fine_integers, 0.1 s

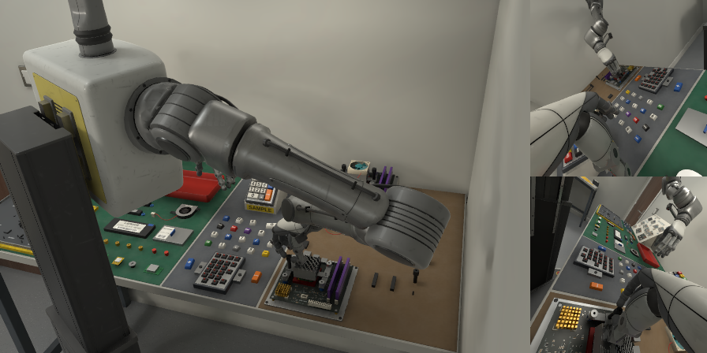R 341 -178 64, 1 1 -100, -8 100 1, 6, tips 17 35 122, 19 67 124, 7 47 78, -11 44 69. L 378 192 133, 0 0 -100, -14 99 0, 104, tips 9 10 133, 25 -112 135, 7 -113 135, -11 -113 131. Base. Camera -307 -903 880, 54 67 -51, 75 -66 -7
34102,-17842,6443,-1257,31259,212,576,1709,3487,12220,1852,6710,12407,716,4655,7799,-1059,4374,6905,37822,19163,13309,-2195,31307,-42,10370,877,991,13309,2490,-11246,13485,650,-11256,13531,-1135,-11322,13129,0,0,0

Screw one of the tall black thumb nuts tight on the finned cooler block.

34127,-17679,6574,-9369,30078,221,590,1725,3440,12236,1845,6697,12409,716,4663,7962,-1059,4401,7068,37837,19177,13301,-2197,31309,-53,10370,877,990,13309,2490,-11247,13484,652,-11254,13532,-1134,-11322,13129,-9,-8,-2
